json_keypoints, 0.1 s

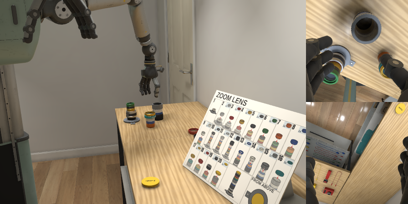R 515 45 1348, 0 0 -100, 0 100 0, 126, tips 0 -75 145, 23 74 147, 0 74 147, -23 74 147. L -65 771 998, -1 -1 -100, 100 -5 -1, 72, tips 0 45 145, 23 -44 147, 0 -44 147, -23 -43 147. Base. Camera 1231 -270 1363, -75 61 -24, 64 77 -5
{"right": {"points": [515.5, 44.9, 1467.7, 515.1, -28.3, 1347.8, 515.2, 117.8, 1347.5], "thumb": [0.0, -75.3, 145.1], "index": [23.0, 73.6, 146.7], "middle": [0.0, 73.6, 146.7], "ring": [-23.0, 73.6, 146.7]}, "left": {"points": [-64.3, 771.6, 1118.1, -19.4, 768.3, 997.7, -111.2, 773.0, 998.4], "thumb": [0.0, 45.5, 144.9], "index": [23.0, -43.9, 146.5], "middle": [0.0, -44.1, 146.8], "ring": [-23.0, -43.5, 146.6]}, "base": [0.0, 0.0, 0.000]}

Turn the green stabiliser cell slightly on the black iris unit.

{"right": {"points": [514.8, 45.4, 1468.1, 514.4, -27.8, 1348.2, 514.5, 118.3, 1348.0]}, "left": {"points": [-89.7, 737.7, 1118.0, -46.9, 747.4, 997.6, -134.2, 725.4, 998.5], "thumb": [0.0, 43.5, 144.9], "index": [23.0, -41.9, 146.5], "middle": [0.0, -43.7, 146.8], "ring": [-23.0, -41.5, 146.6]}, "base": [0.1, 0.1, 0.000]}
